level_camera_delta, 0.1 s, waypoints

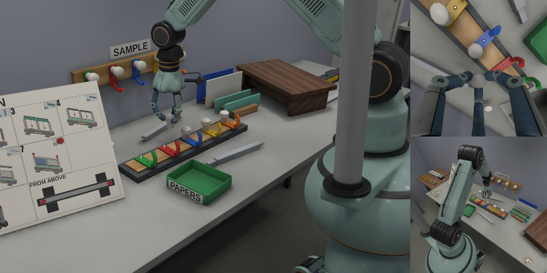R -85 552 1165, 2 100 0, -46 0 -89, 25, tips 0 -21 146, 18 10 146, -17 10 146. Base. Camera 662, 2 47 88, 100 -4 0

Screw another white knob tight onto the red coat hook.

R496498483499406500486t500515493i482489489m518489490 B500500500
